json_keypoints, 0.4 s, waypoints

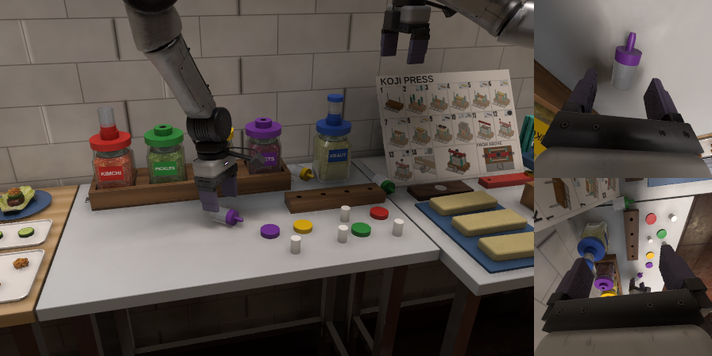R 160 -60 350, -1 1 -100, -98 17 1, 94. L 223 372 59, -8 -6 -100, -57 82 0, 67. Base. Camera -561 675 515, 79 -43 -44, -47 -88 0
{"right": {"points": [160.8, -61.1, 469.5, 216.3, -70.3, 349.2, 104.0, -50.6, 349.9]}, "left": {"points": [232.7, 378.5, 178.3, 198.1, 407.6, 58.8, 248.0, 335.7, 58.9]}, "base": [0.0, 0.0, 0.000]}

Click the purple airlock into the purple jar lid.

{"right": {"points": [160.7, -61.2, 469.5, 216.2, -70.4, 349.2, 104.0, -50.6, 349.9]}, "left": {"points": [231.4, 380.3, 134.8, 201.8, 402.5, 15.4, 241.7, 344.5, 15.5]}, "base": [0.1, 0.2, 0.000]}
